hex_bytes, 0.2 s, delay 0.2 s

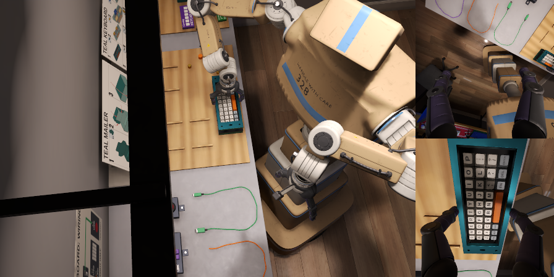R 27 1568 897, 0 100 1, 99 -1 11, 94, tips 0 -56 146, 0 54 147. L 201 1160 362, 0 100 0, -56 0 83, 126, tips 0 75 146, 0 -74 147. Base. Camera 1633, -3 91 42, 100 3 0

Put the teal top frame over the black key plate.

7FC802838800800800607800800800800800800800800800800800800000800800800800800800800800800
